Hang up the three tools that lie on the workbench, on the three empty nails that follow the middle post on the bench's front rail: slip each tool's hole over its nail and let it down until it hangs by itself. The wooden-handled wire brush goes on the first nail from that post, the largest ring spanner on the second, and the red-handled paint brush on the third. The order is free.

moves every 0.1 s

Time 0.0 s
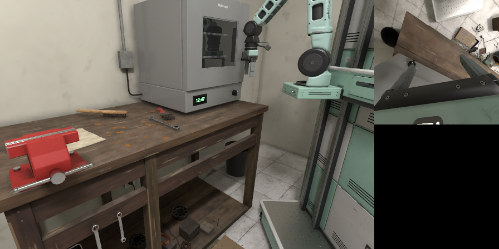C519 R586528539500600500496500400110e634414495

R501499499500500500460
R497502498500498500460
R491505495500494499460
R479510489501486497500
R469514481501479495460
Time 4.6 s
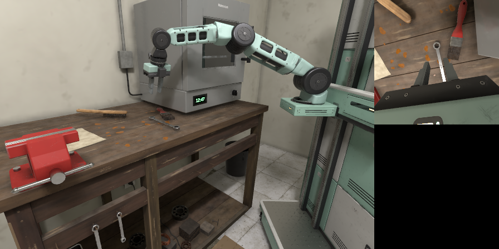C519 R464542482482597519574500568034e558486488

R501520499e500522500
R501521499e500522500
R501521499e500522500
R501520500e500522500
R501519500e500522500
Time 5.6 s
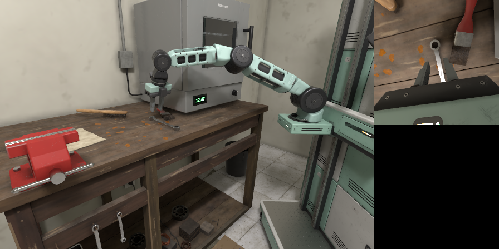C519 R464563482483597519574500568034e558507488

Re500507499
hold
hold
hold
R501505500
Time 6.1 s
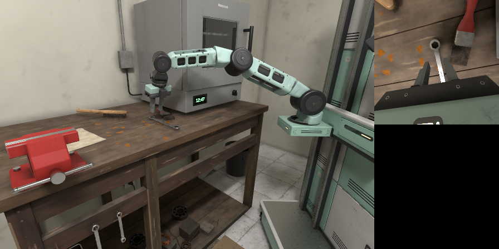C519 R464563482483597519574500568034e558508487

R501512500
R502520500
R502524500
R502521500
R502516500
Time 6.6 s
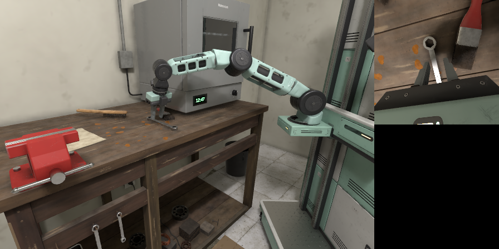C519 R465573482483597519574500568034e558509489

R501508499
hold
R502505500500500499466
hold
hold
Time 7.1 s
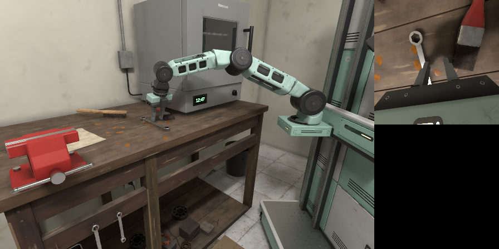C519 R465574482481597518574501568034e558508490

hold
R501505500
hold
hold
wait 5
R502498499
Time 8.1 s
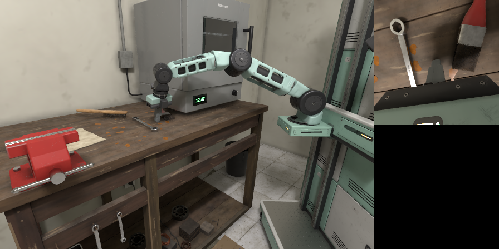C519 R465575482483597519574500568000e558509489

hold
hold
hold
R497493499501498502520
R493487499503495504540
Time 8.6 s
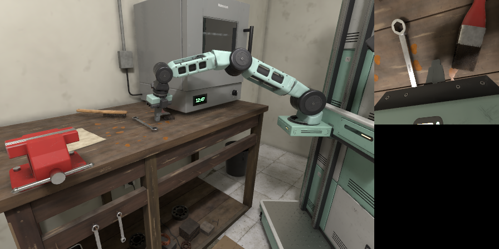C519 R464574482481596519573500569000e558509489

R483481497506491507540
R473481496508487509540
R463486494509484511540
R460492494509484511536
R467496494508487509500
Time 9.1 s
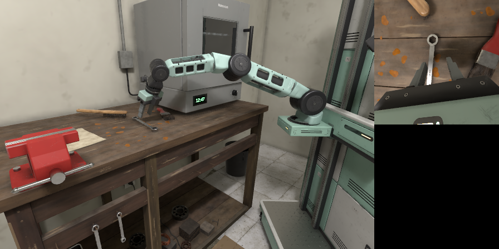C519 R449567479461589525555500584048e556514483

R478497495505491507500
R489497498503495504500
hold
hold
hold
R500503500
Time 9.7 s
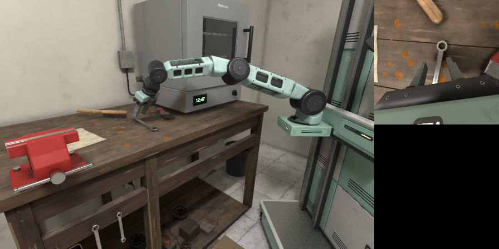C519 R444567478455586526549500587048e554518481

R500507500
R499513500500499500500
R499515501
R500514501500499500500
R500509500
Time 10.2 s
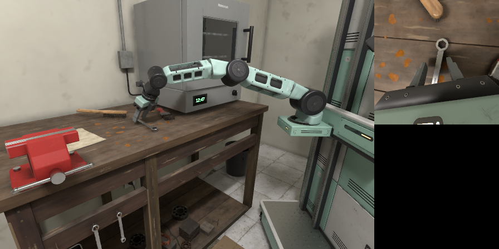C519 R444573479455586525548500588048e553520482

R500504499
hold
hold
R501498500500499500460
R501499500500499500460
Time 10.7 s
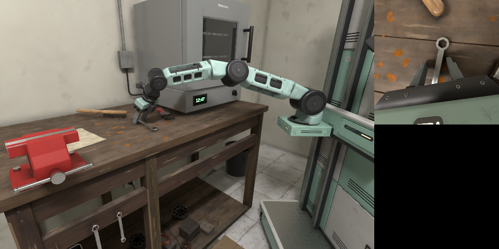C519 R443574479455586525548500588048e553520482

R501499500500500500460
R501500499500500501460
R501501499500500500490
R501506500500500499493
hold
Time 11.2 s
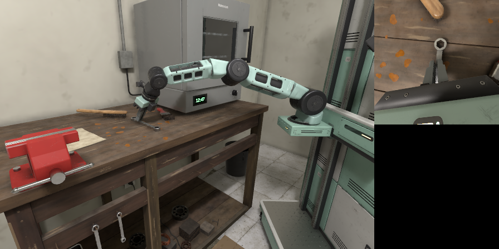C519 R443573479454585525548500588000e554519482

hold
hold
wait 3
R502501499500500499536
R504495497499501499500
R512490490498505498500
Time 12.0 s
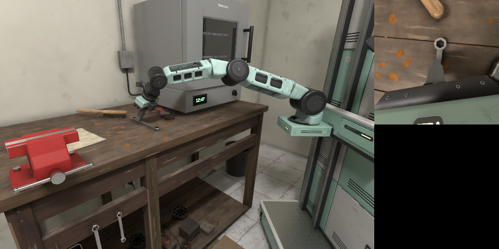C519 R444573478455586525548500588000e554519482

R520485481497510497500
R529488472496515495500
R533494469496517494500
R530498472497515494500
R522498480498511496500
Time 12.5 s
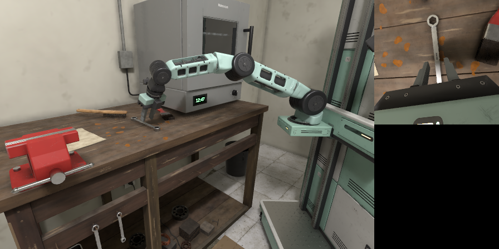C519 R456568466468590529567500575036e557513475

R512499489498506498500
hold
hold
R501499500
hold
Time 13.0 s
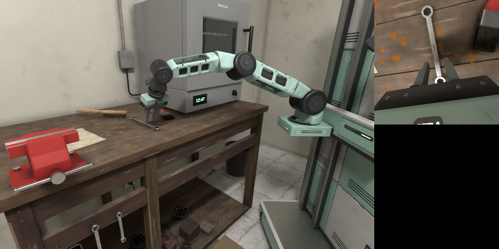C519 R459569464471591529570500571036e558512474

hold
hold
R502501497500501500500
R503504495500502500500
R503509494
R503513496500502500500
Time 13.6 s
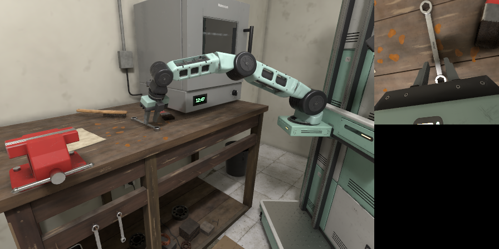C519 R460571462471591529572500570036e558512473

R502513497
R502510499
R501504500
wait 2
R501499500500500500464
hold
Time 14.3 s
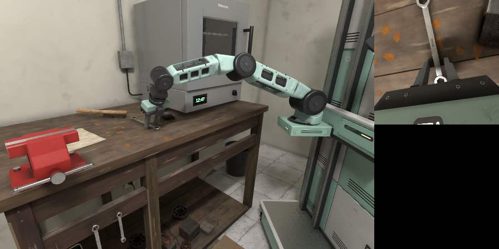C519 R461575462472591529572500569036e557513473

hold
hold
hold
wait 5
R505497499500499500500
R512494498500498500500
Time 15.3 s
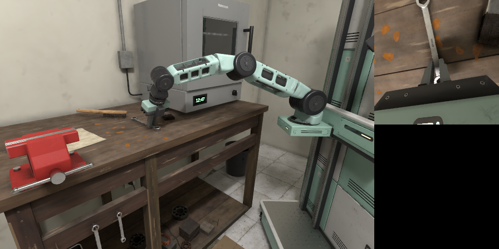C519 R462575462472591529572500570014e557512473

R527492497500496500500e518463514
R541492495500494501500e528450518
R549495494500492500500e533448516
R547500495500492500500e530458510
R534504497e520474506
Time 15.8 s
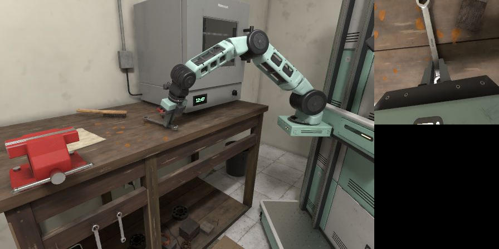C519 R481573460468591526564500577014e570491480

R521506498500497500524
R509503498
hold
hold
R500500500
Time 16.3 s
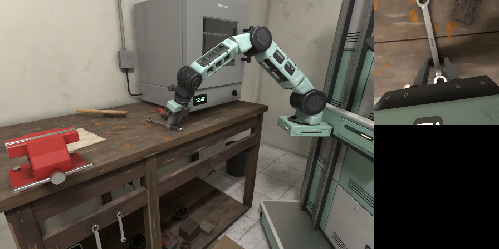C519 R484575459468591525562501578038e573487481

hold
hold
hold
R498494503
R493489507
R484484514499500498500
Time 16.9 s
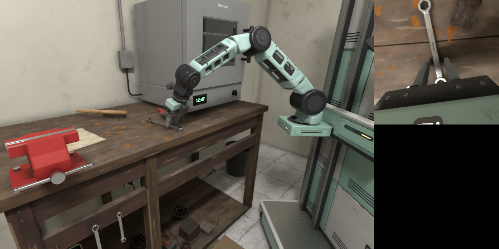C519 R482572461468591525562500578038e573488481

R477483520497500496500
R470486525494501492500
R468491527492500490500
R473497523492500490500
R482499516494500493500
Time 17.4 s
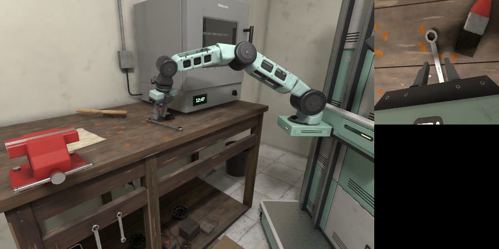C519 R468568472482597515563500578038e562502487

R491499507496500497500
hold
R500499500500500500500
R501499500
hold
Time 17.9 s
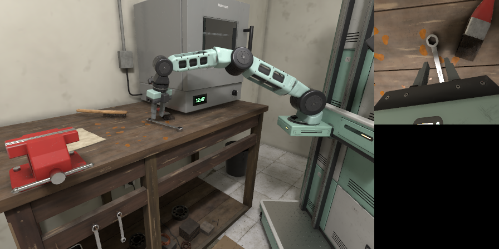C519 R466568474484598513563500578038e559508487

hold
hold
R499502501
R497506502501500501500
R497512502
R497515502501500501500
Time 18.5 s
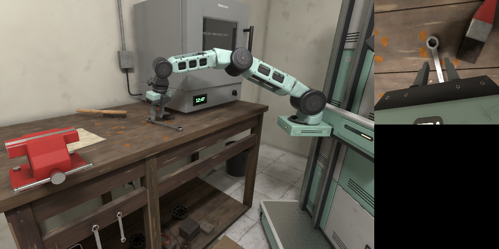C519 R465570475483598514563500578038e558509487

R499515501
R500511500
hold
hold
R501499500
